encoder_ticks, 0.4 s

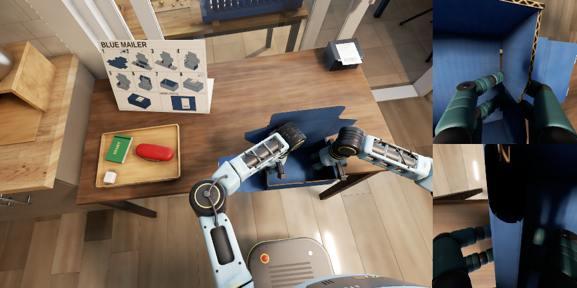R joints 60 33 -67 99 66 -98 -29, 464 -113 0, 1 2 -100, 3 100 2, 4, tips 19 -11 106, 19 9 106, -19 9 106, -19 -11 105. L joints 83 20 -93 83 82 -102 -28, 472 114 19, -11 30 -95, 2 95 30, 0, tips 19 7 129, 19 -8 130, -19 -3 128, -19 12 132. Torso joints 591. Base. Camera 228 236 859, 41 5 -91, -11 -99 -10
2728,2423,1284,3179,2800,936,1720,4,19,-11,106,19,9,106,-19,9,106,-19,-11,105,2991,2279,988,2988,2982,886,1734,0,19,7,129,19,-8,130,-19,-3,128,-19,12,132,591,0,0,2048

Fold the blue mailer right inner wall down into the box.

2726,2420,1277,3173,2795,936,1717,0,19,-5,101,19,0,97,-19,-1,97,-19,0,98,2962,2411,1053,3112,2996,995,1705,0,19,-5,123,19,-1,128,-19,0,127,-19,5,130,591,0,0,2048
